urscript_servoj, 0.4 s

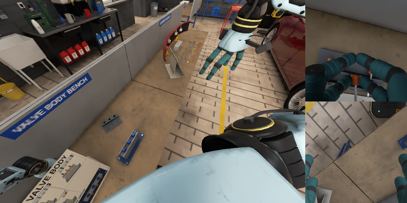R joints 34 121 -15 116 -57 98 105, 313 -419 557, 0 0 -100, 0 100 0, 112, tips 19 -66 131, 19 66 131, -19 66 131, -19 -66 131. L joints 69 63 -121 82 -115 38 1, 423 455 77, 14 18 -97, 78 -62 0, 0, tips 19 6 130, 19 -7 130, -19 -13 131, -19 12 130. Torso joints 923. Base. Camera 119 -33 796, 55 -27 -79, -45 -90 0
servoj([0.5953, 2.1130, -0.2540, 2.0226, -0.9880, 1.7132, 1.8339]) # right
rq_move(0) # right
set_thumb([0.019, -0.066, 0.131]) # right
set_index([0.019, 0.066, 0.131]) # right
set_middle([-0.019, 0.066, 0.131]) # right
set_ring([-0.019, -0.066, 0.131]) # right
servoj([1.2067, 1.0996, -2.1059, 1.4288, -2.0138, 0.6703, 0.0251]) # left
rq_move(255) # left
set_thumb([0.019, 0.006, 0.130]) # left
set_index([0.019, -0.007, 0.130]) # left
set_middle([-0.019, -0.013, 0.131]) # left
set_ring([-0.019, 0.012, 0.130]) # left
set_torso([0.923])
set_base([0.000, 0.000, 0.0000])

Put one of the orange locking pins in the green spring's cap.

servoj([0.5922, 2.1117, -0.2525, 2.0208, -0.9891, 1.7125, 1.8336]) # right
servoj([1.2571, 0.8617, -1.9769, 1.4117, -2.0115, 1.1143, 0.7186]) # left
set_thumb([0.019, 0.004, 0.130]) # left
set_index([0.019, -0.004, 0.129]) # left
set_middle([-0.019, -0.009, 0.129]) # left
set_ring([-0.019, 0.008, 0.129]) # left
set_base([0.000, 0.000, 0.0002])
